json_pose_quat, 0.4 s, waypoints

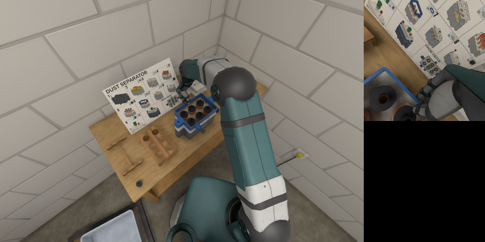R 526 365 150, -15 -46 -88, 42 78 -47, 5, tips 15 32 124, 21 52 125, 4 52 124. Base. Head 21 58. Camera 5 198 826, 49 19 -85, 35 -94 0
{"arm": {"position": [0.526, 0.365, 0.150], "rotation": [0.020, -0.227, -0.942, 0.247], "gripper": 0.005, "thumb": [0.015, 0.032, 0.124], "index": [0.021, 0.052, 0.125], "middle": [0.004, 0.052, 0.124]}, "base": [0.000, 0.000, 0.000], "head": [0.360, 1.017]}

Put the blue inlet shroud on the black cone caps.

{"arm": {"position": [0.525, 0.363, 0.146], "rotation": [0.020, -0.227, -0.941, 0.249], "gripper": 0.000, "thumb": [0.015, 0.038, 0.123], "index": [0.020, 0.047, 0.123], "middle": [0.004, 0.051, 0.124]}, "base": [0.000, 0.000, 0.001], "head": [0.357, 1.016]}
